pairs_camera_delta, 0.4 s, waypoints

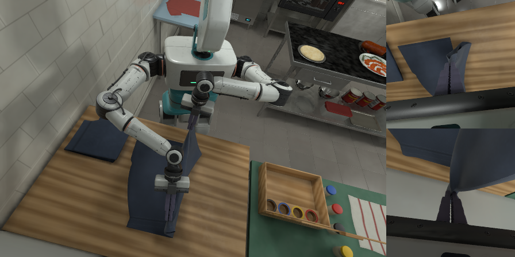R -98 350 738, -12 97 19, 99 10 11, 4. L -11 -10 865, -21 61 76, 96 28 3, 2. Base. Camera 1805, 15 -54 -83

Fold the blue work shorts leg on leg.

R: position x=+20 y=+3 z=+1 rotation rx=-0.2 ry=-1.0 rz=-1.5 grip=-2 | L: position x=+10 y=+0 z=+0 rotation rx=+0.3 ry=-0.8 rz=-1.0 grip=-2 | base forward=+0 left=+0 turn_left=-2.0
